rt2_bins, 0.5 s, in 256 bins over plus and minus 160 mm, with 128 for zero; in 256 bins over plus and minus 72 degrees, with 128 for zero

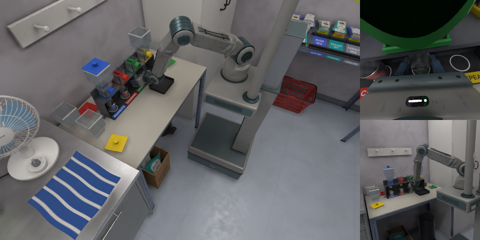R 648 216 45, 86 -10 -50, -12 -99 0, 54. Base. Camera -49 995 940, 26 -54 -80, -90 -43 0

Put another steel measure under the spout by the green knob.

0 128 127 128 128 127 128 88 128 128 128
